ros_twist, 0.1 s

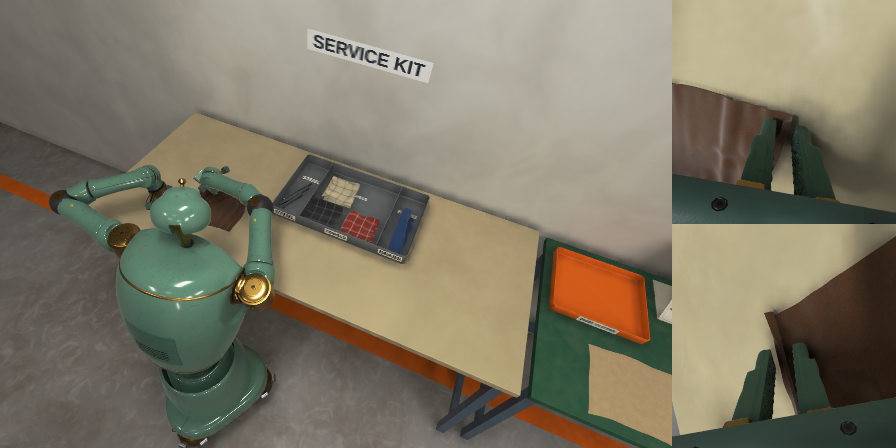R 584 266 23, 37 53 -76, -2 -82 -58, 17. L 411 289 19, 10 -30 -95, 3 95 -30, 15. Base. Camera -349 -621 1287, 60 17 -78, 36 -93 7

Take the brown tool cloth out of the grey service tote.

right_twist: {linear: {x: -0.006, y: 0.030, z: 0.005}, angular: {x: 0.12, y: 0.00, z: 0.02}}
right_gripper: {position: 0.019}
left_twist: {linear: {x: 0.001, y: 0.038, z: 0.008}, angular: {x: 0.00, y: 0.00, z: 0.00}}
left_gripper: {position: 0.015}
cmd_vel: {linear: {x: 0.000, y: 0.000}, angular: {z: 0.00}}
